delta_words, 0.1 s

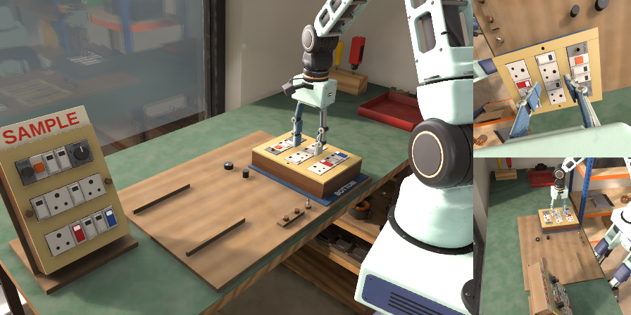R 201 510 1002, 0 100 0, -71 0 71, 59. Base. Camera 611, 1 49 87, 100 -2 0

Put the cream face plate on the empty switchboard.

R down 7 tipaway 0 B500500500
